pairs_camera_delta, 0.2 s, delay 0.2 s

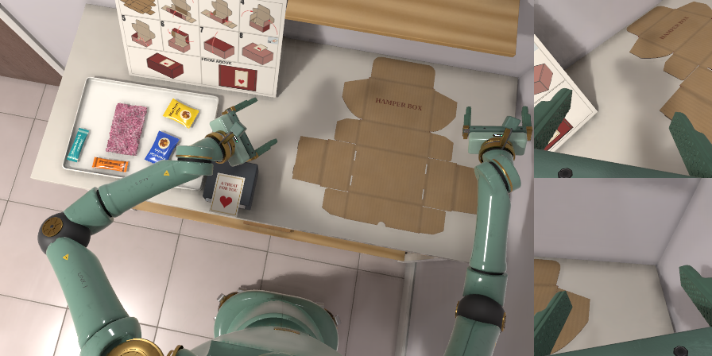R 540 -154 1010, 31 -73 60, 91 6 -40, 106. L -13 -131 1009, 65 -46 60, 44 88 19, 96. Base. Camera 1923, -1 -22 -98

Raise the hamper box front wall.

R: position x=-11 y=+56 z=+27 rotation rx=-21.0 ry=-14.7 rz=+9.8 grip=-79 | L: position x=+81 y=+2 z=+20 rotation rx=-20.0 ry=-7.2 rz=-24.5 grip=-53 | base forward=+0 left=+0 turn_left=+0.0
